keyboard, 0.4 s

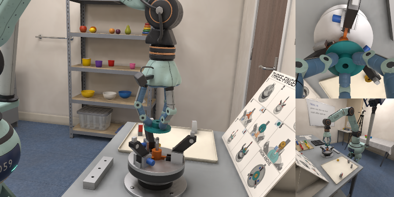R 34 206 617, 0 100 1, -49 -1 87, 23, tips 0 -19 146, 18 10 146, -17 10 146. Base. Camera 372, 1 24 97, 100 -4 0

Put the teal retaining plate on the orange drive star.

> d1 f13 s2 x15
